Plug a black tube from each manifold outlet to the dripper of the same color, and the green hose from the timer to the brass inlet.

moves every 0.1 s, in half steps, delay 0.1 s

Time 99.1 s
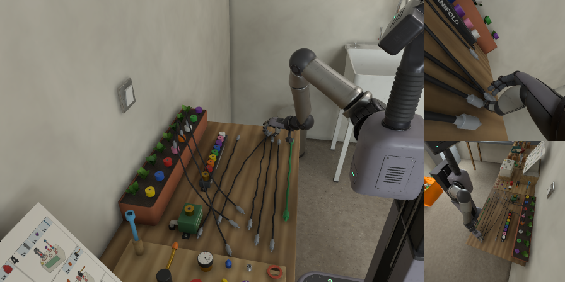C534 R560696555475590537428458555019t511525604i520556605m505556605r492534555e576597509

Rt502497501
Rt502496501
Rt502502501i500496500m500495500
Rt502503500
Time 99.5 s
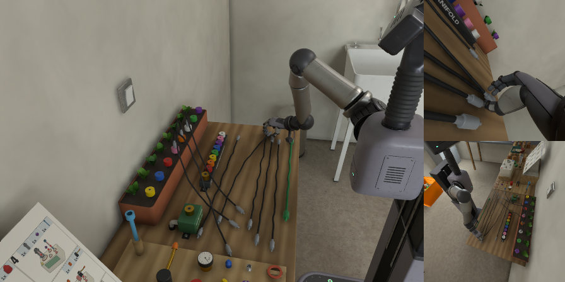C534 R560696555475590537428458555018t511525604i520555605m505555605r492534555e575597509

Rt501503500i500495500m500495500
Rt501504500i500495500m500499500
Ri500495500
Rt500499500i500495500
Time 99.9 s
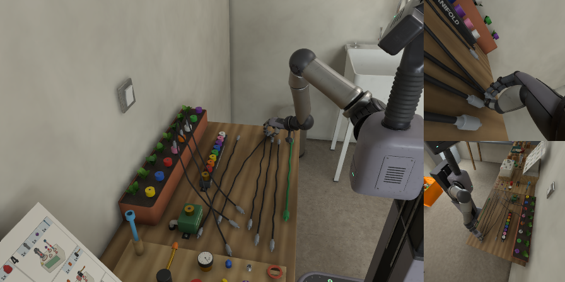C534 R559696555475590537428458555011t512528605i520550606m505553606r492534555e575597509

Rt501504499i499498499m500497499
Rt501507498i499497499m500495499r500500499
Rr500500498
Ri499497499m500496499
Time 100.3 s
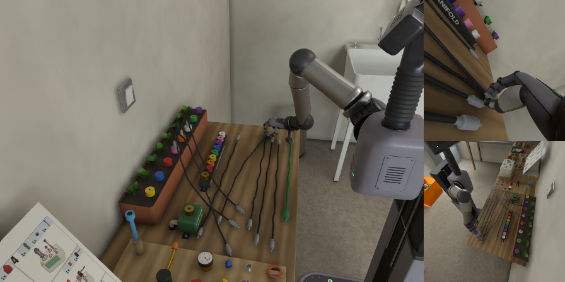C534 R559696555475590537428457555009t512529604i520549606m506552605r492534554e575597509

Rr500500498
Rt501507498i499495498m500496498r500501498
R501496497t501508498
R503478501497500502500t501509497i499494498m499496498r500501499
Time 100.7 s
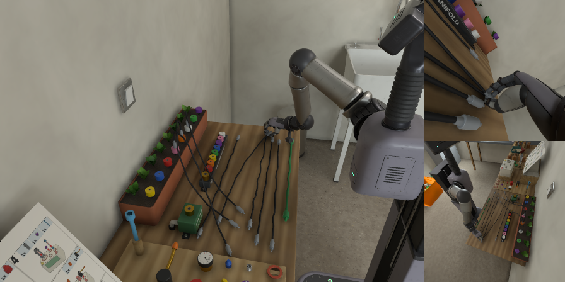C534 R560696555475590537428458555008t512529604i520549605m506551605r492534552e575597509

R508454505490500506500t501510497m499496499r500500499
R514428512479500515500t501511497i499494498m500495499r500500498
R522414517470500523500t502512496i499493497m500495498
R531422521460500534500t502514495m500493497r500500498
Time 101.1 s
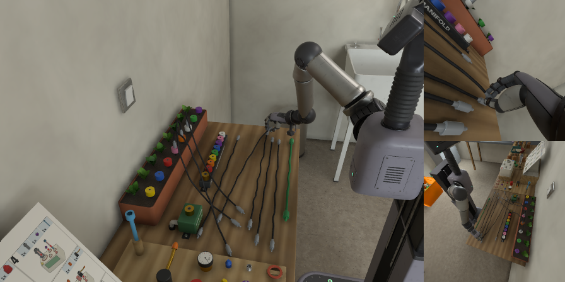C534 R561687557469591528431458559007t512530604i520548605m505550605r492535550e583588509

R536440525453500538500r500501498
R537460527448500541500
R537472527448500541500
R536480525446500542500t502515495i498493498m499493497r500501498e575520551
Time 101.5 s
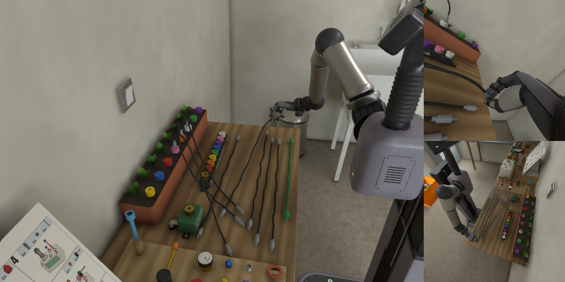C534 R566678560448586503440461570006t512530604i520548605m506550605r492536548e601583516

R535486523447500544500e547534546
R531488524447500544500t502515494i498492497m499492497
R526488524447500544500t502516494
R518486526447500544500i499491497
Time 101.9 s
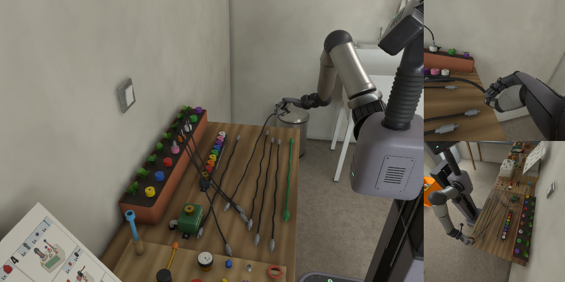C534 R571675564429567480449470581006t512530604i520548605m505550605r492536547e609589524

R505484527450502544500t502517494e533548539
R478478530452502545500t502517493m500491496e515548533
R446470530459506544500t502518493i498491496
R405462529473508537500
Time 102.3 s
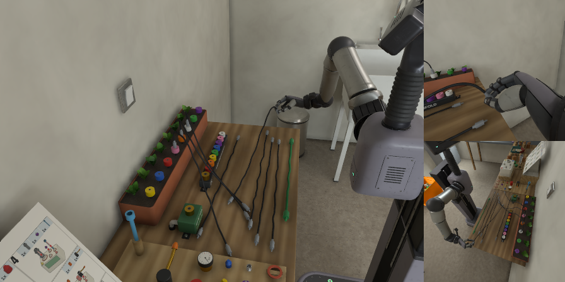C534 R568671568415539465456482588006t512530604i521548605m505550605r492536547e614596529

R375458524489510528500t503519493m499490496
R353456519503512517500t503520492i497490497
R343456515509514511500i497490496m499489495
R340458506510516508500t503520491
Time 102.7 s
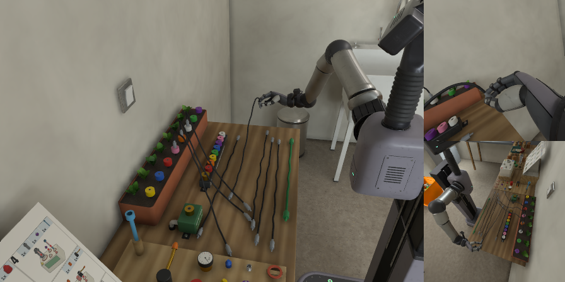C534 R546664573409526469464479591005t512531604i520548606m504550605r492536547e611598530

R339462497507516508500i498489495
R339466485503518510500
R339470473499520510500
R341476461493522511500
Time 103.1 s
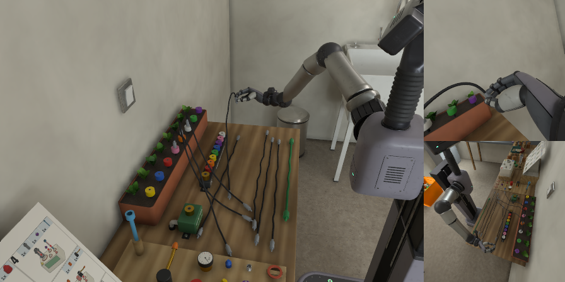C534 R519658573405522479474475593005t512531604i520548605m504550605r492536547e602600528

R342482451487522510500
R344488443483522510500
R351496438480522510500
R369512441478518506500
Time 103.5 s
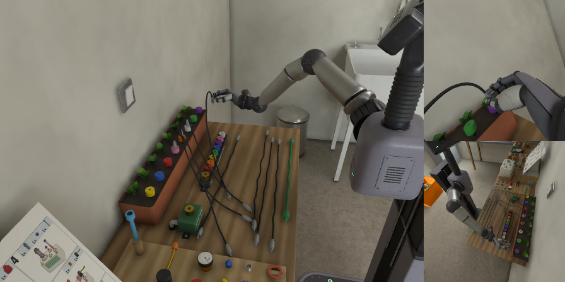C534 R493655566401514490487481597005t512531604i520548605m504550605r492536547e586604522

R392526449479514504500
R426536463481508500500
R458536476486504499500
R481524488
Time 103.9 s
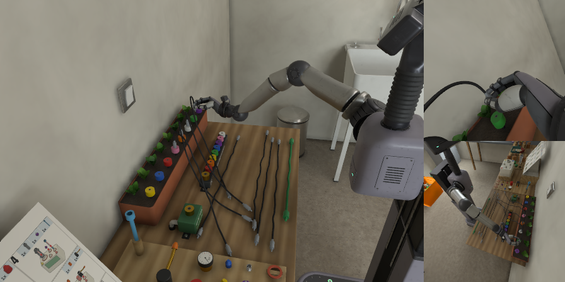C534 R478660559401512495494492599005t512531604i520548605m504550605r492536547e575611516

hold
hold
hold
hold
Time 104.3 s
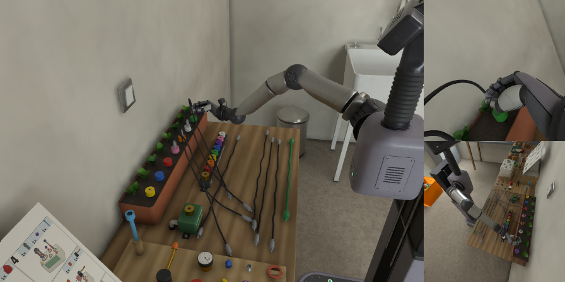C534 R477662559401512495494494600005t512531604i520548605m504550605r492536547e574613516

hold
hold
hold
hold
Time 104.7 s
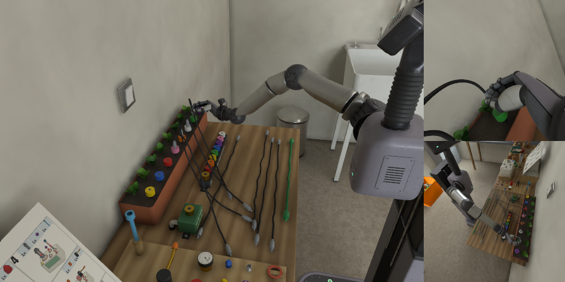C534 R477662559401512495494494600005t512531604i520548605m504550605r492536547e574613516

hold
hold
R502500496493500504500
R504504495488500507500
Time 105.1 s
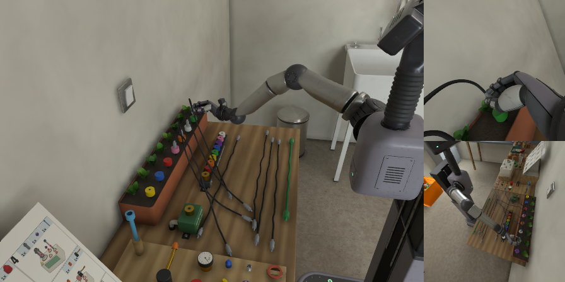C534 R477662559401511494494494600005t512531604i520548605m504550605r492536547e574613516

R505506497488500507500
R503506498
R502506496
R502506496
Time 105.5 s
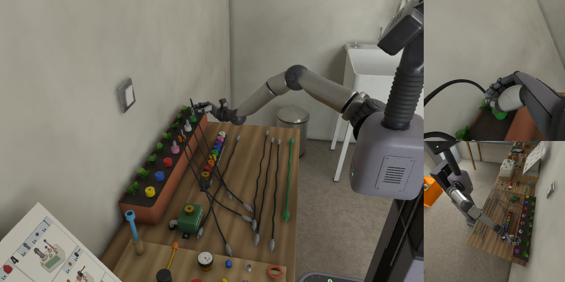C534 R478663559401508494494499600005t512531604i520548605m504550605r492536547e574614517

R502508496
R501508497
hold
R501506497
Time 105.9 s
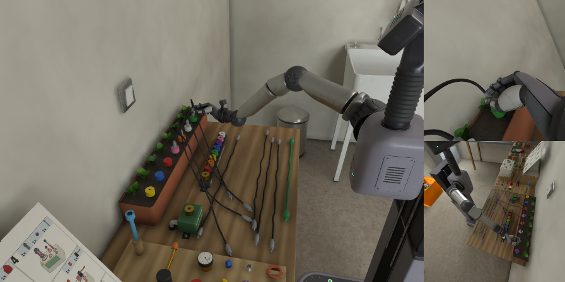C534 R478664559400507494494499600005t512531604i520548605m504550605r492536547e574615517

hold
hold
R500506496
R500510496
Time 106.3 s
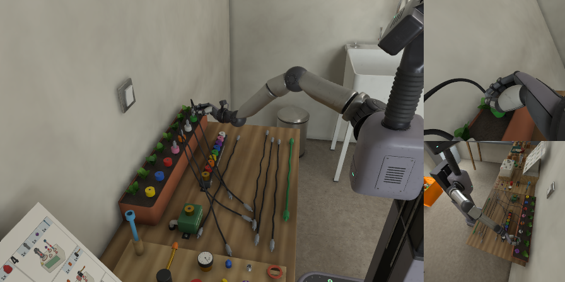C534 R478664559400507494494499600005t512531604i520548605m504550605r492536547e574615517

R500512496
R500514496
hold
hold
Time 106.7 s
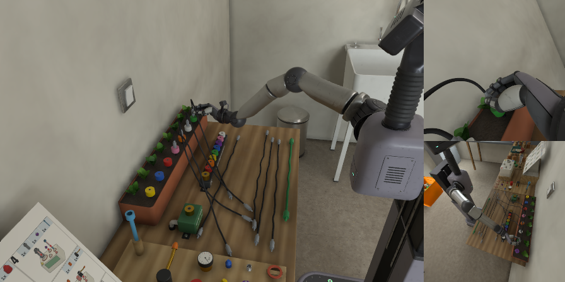C534 R478665558400507494494499600005t513531604i520548605m504550605r492536547e574616516

R500512496
hold
hold
R500514493
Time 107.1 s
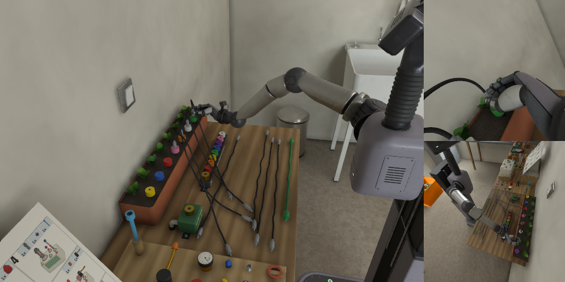C534 R478665558400507494494499600005t513531604i520548605m504550605r492536547e573616516

R499520491
R498524489
R498528489
R498534489
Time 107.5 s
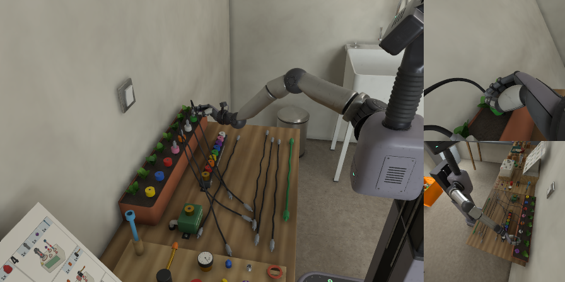C534 R478666558400506494494498600005t513532604i521549605m505551606r492536547e573617516

R498536489
R497536490
R498532492
R497524495
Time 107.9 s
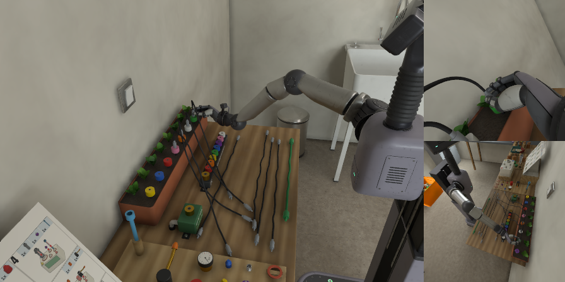C534 R478666557400505495495498600005t514533603i521550606m505552606r492536547e573618516

R498514497
R497508499
R498502501
R498500501
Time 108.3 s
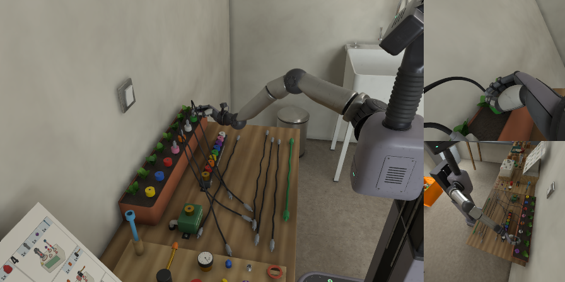C534 R478666558400506494494499600005t513533603i521550606m505552606r492536547e573617516

R499500498
hold
hold
R500500500t502518493i497487496
R499496503498502497500t502511496i498492497m500491496r500499502
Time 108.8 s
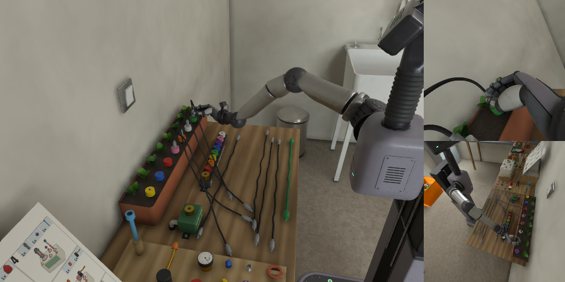C534 R478666558400507494494499600005t513533603i520550606m504552606r492536547e574616517

R498492501495514480500t501500499i499500499m501499498r500497505e489468478
R496486498492530463500t500492500i500506499m501505499r500499506
R496480493490540452500t500491501i500507500m501506500r500499507
R495476491490544448500t500492501i500507501e466442425
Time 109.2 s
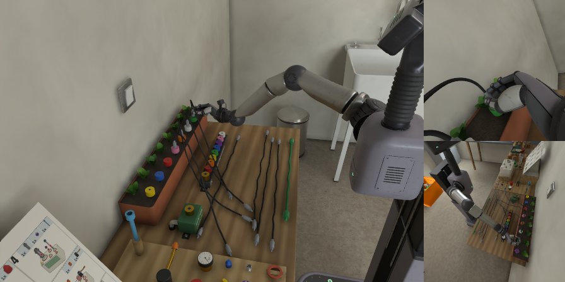C534 R477665559402520503504503600013t512527604i520552605m505553605r492534552e571609511

R495474491490542448500i500503500e472462438
R492474491488542449500t500499500e481486460
R492478491488542449500t500501500e480512475
R492480491486544446500
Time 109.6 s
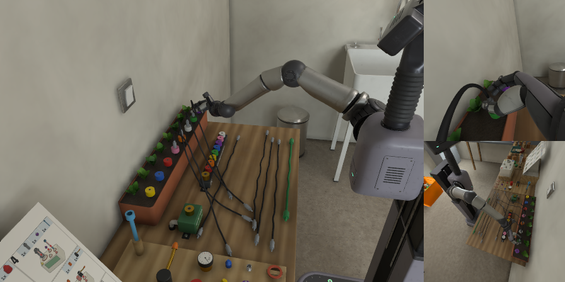C534 R476662559415547525529503596022t512521605i520556605m506557605r492534556e567605503

R497488490486536450500
R500496488489522467500
hold
hold
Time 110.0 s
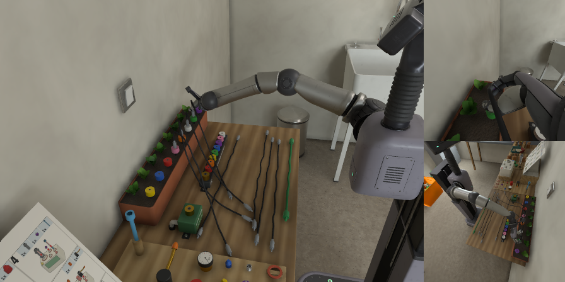C534 R476661558435567535547500588021t512522605i520556605m506557605r492534556e563612500

hold
hold
R501496497500500500500t500504500i500497500m500496500
R502494496t500505500i500496500m500495500
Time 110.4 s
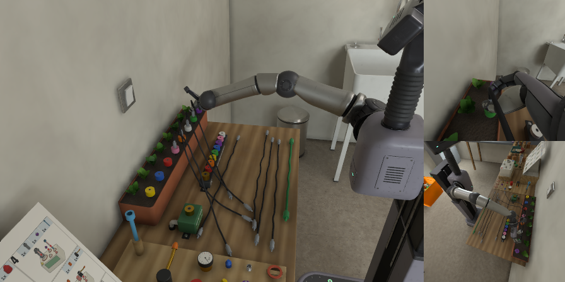C534 R476661558436568535548500588020t512523605i520556605m506556605r492534556e562612500

Rt500505500m500495500
Rt500505500i500496500m500495500
Rt500505500i500496500m500495500
Rt500505500i500496500m500495500
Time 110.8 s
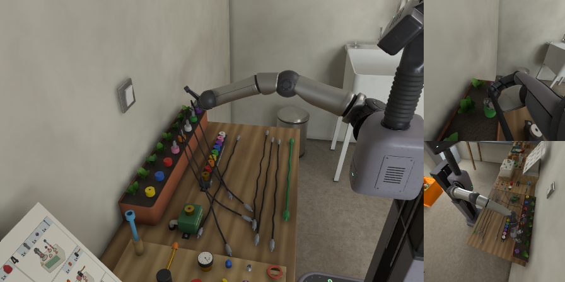C534 R476660558436568535548500588008t513529605i520551605m506549605r492534556e563612500

Rt500505500i500496500m500494500
Rt500505500i500496501m500498500
Rt500506499i500496500m500499499
Rt500508499i500494500
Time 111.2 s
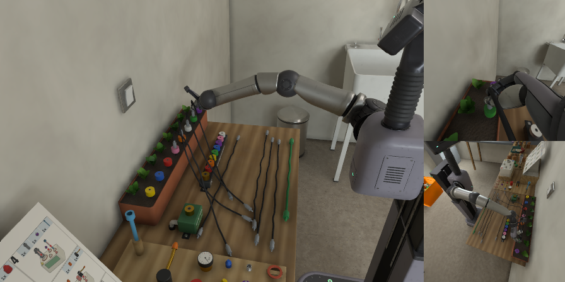C534 R477660558436568535548500588002t513532605i520546606m506548607r492534556e563612500

Ri500494499
Rt500503499i500493498
Rt500508497i498495498m499496498
Rt500515496i497494498m499494498r500500498
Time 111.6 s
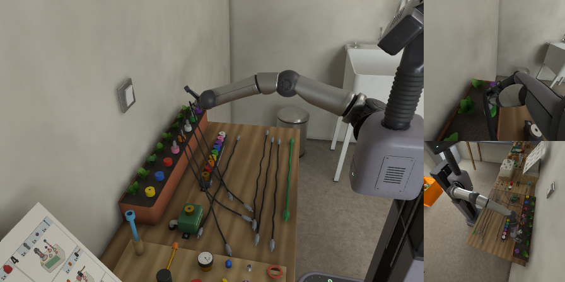C534 R477660558436568535548500588001t513531606i521543606m506546605r492534556e563612500

Rt500517495i497494498m499494498
Rt500514496i499495498m500496499r500500497
Rt500514496
R500506500m500496498r500500498
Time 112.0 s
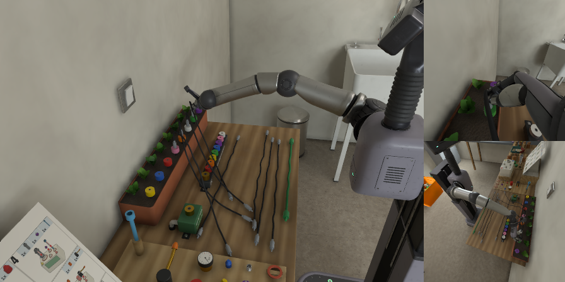C534 R477660558436568535548500588000t513532606i521544606m505546606r492534553e563612500

R500512500r500501498
R499520498
R499526498
R497528499i498493497
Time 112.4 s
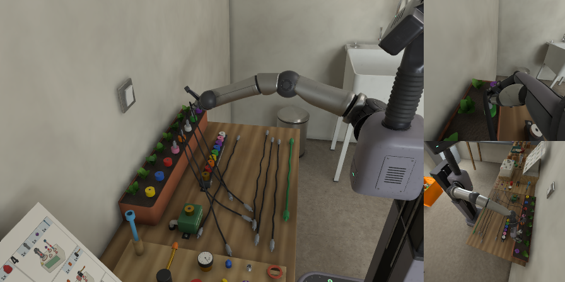C534 R477660558435567535548500588000t514532606i521544606m506546605r492535551e562612500

Rt500516495i497493497m499495498
Rt500517494i497492497m499494498r500500499
Rt500518494r500500498
Rt500519493i497491496m499493497
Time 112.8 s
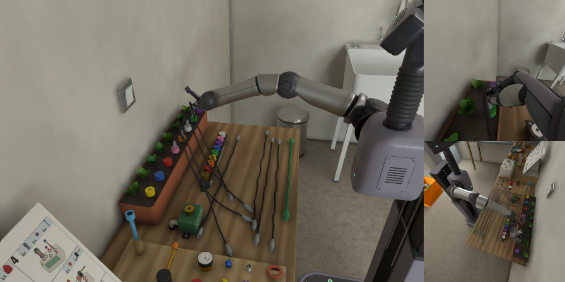C534 R477661558435567536548500588000t514532606i521544606m505545605r492535549e562613500

Rt500521493r500501498
R497528499t501522492i497490496
R497532499
R496536500r500500499
R496542500
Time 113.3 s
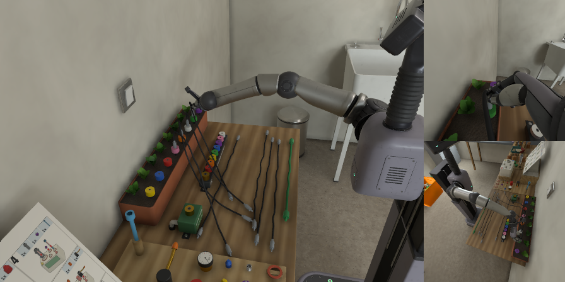C534 R477661558435567536548499588000t514532606i522544606m505545605r492536548e562613500

R495544499
R493538500
hold
hold
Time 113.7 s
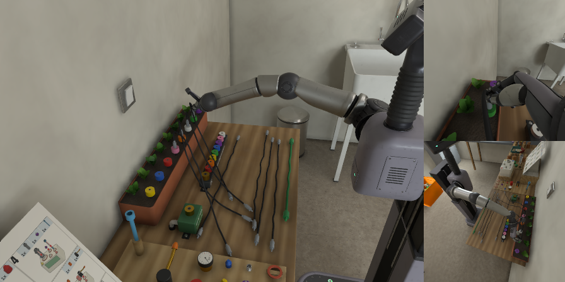C534 R477662558435566536548499588000t514532606i522544606m505545604r492536547e562614500

R492538502
R494538501
R496538500
R495538499
R495536499
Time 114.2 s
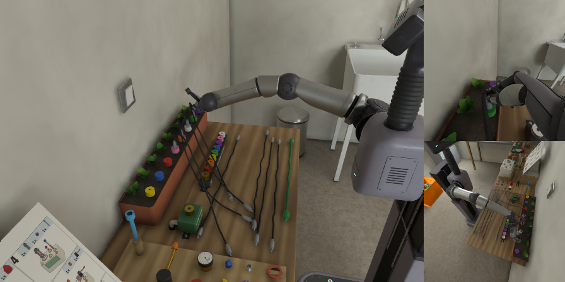C534 R477662558435566536548499588000t514532606i522544606m505545604r492536547e562614500

R495526499
R496518500
hold
Rm500493497
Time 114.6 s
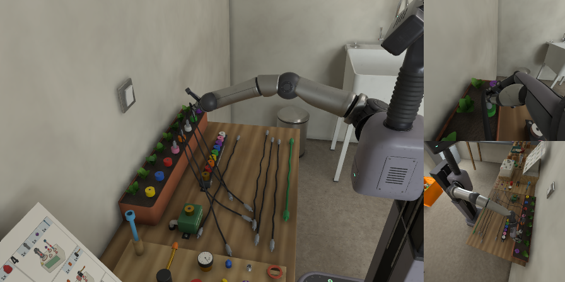C534 R477662558435567536548499588000t514532606i522544606m505545605r492536547e562613500

R496518500
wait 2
R491524501
R489532502
R488540503
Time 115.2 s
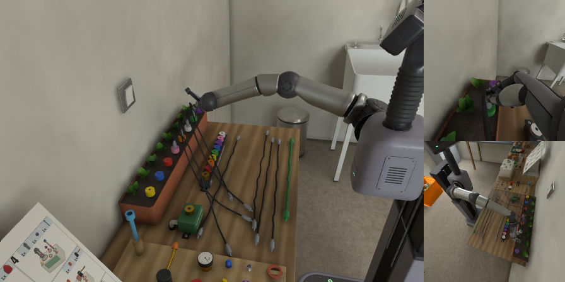C534 R477662558435567536548500588000t515532606i522544606m506545605r492536547e562614500

R487546501
R484546500
R484546500
R486546504
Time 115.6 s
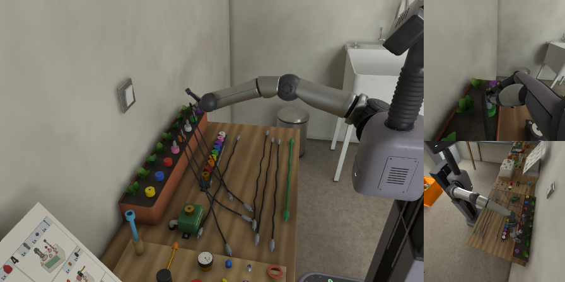C534 R477662558435566537548499588000t515532606i522544606m506545604r492536547e561616500

R487546506
R489546505
R492546502
R491546501
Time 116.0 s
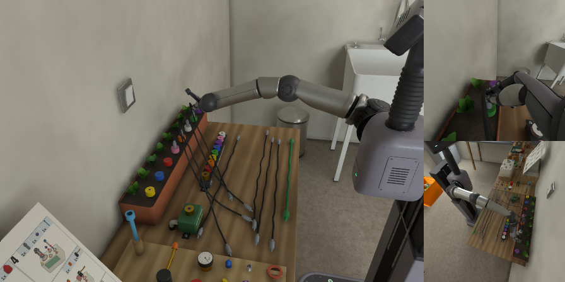C534 R477662558435566537548499588000t515532606i522544606m506545604r492536547e561616500

R489544497
R490534499
R489524502
R490522503
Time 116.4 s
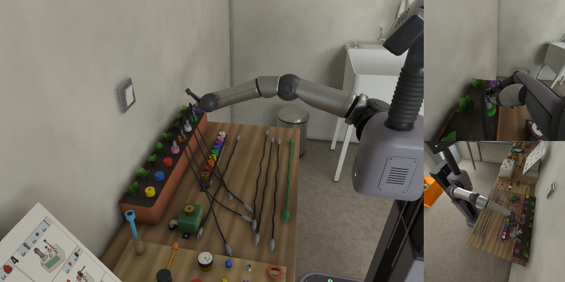C534 R477662558435567536548499588000t515532606i522544606m506546604r492536547e562615500

hold
hold
hold
R495510499t499519493i496492497m499494498
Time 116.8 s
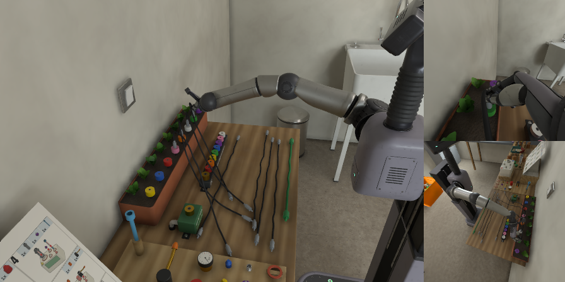C534 R477662558435567536548499588000t515532606i522544606m506545604r492536547e562614500

R499500498t499508497i498500499m499501500r500499503
R501496497t498495498i499510500m500508500r500498507
R504496495t499490498i499513500m500510500r500499506
R512490493t498489498i500515499m500511501r500500505
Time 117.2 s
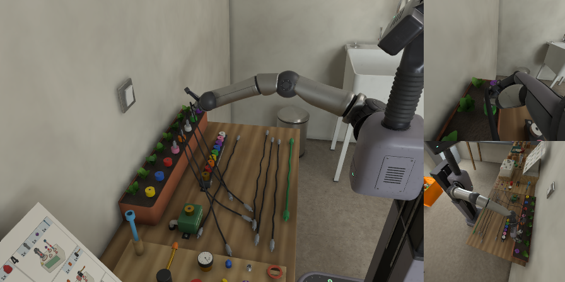C534 R477662558436568535548500588009t513529605i521551606m506552605r492534553e563612500

R519480489501498502500t499492500i499506499m499505501r500500503
R531476481506494510500t500497500
R542476477515490521500m500499500
R560478471523480530500t500501500i500499500
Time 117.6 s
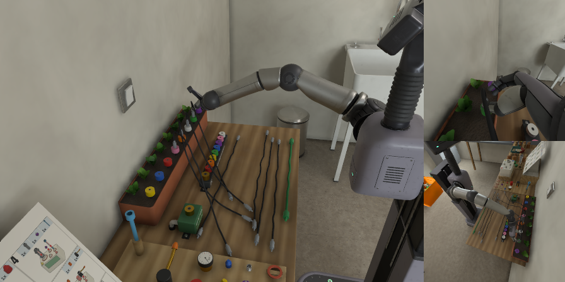C534 R480659556432564536545499589022t513522604i520557605m505557605r492534556e566603500

R571478471528472535500
R576482475529460529500
R571488483530452522500
R562494491530446510500
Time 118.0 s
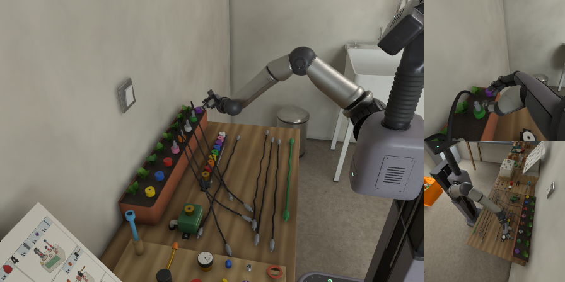C534 R491655552416545530528489595021t513523604i520556605m505556605r492534556e574590499

R553496496529442501500
R548496499529440494500
R545494501529442490500
R540494501529442482500
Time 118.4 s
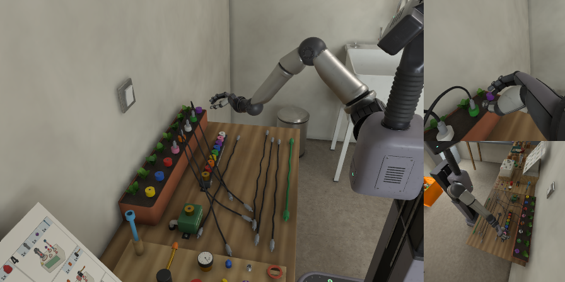C534 R500654552410543508496473596021t513523604i520556605m505556605r492534556e584587508

R539494502529444478500e562490540
R538496505530446472500
R538496505530448468500
R537498508530452465500
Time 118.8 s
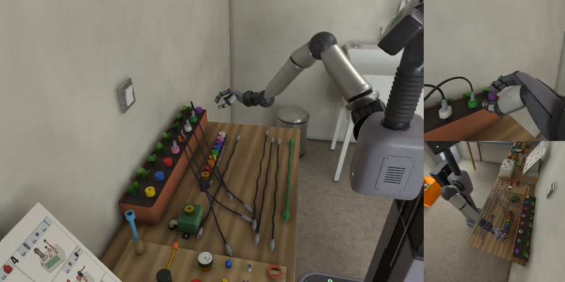C534 R506654552418556489463461584021t513523604i520556605m505556605r492534556e594585514

R536502509529454464500
R535506507529456459500
R534510505530458456500
R534516505530462454500e526496508
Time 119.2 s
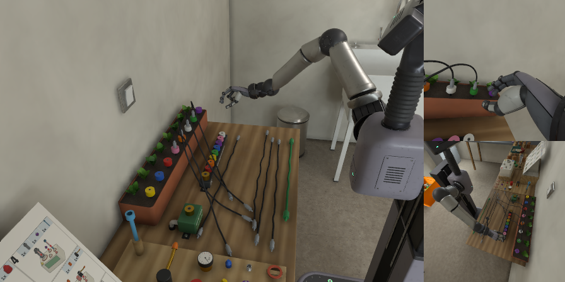C534 R513655553436575481434461564021t513523604i520556605m505556605r492534556e603584518

R533524508531464451500e494490487
R532536506530468449500
R530550503529472447500
R528572500529474447500
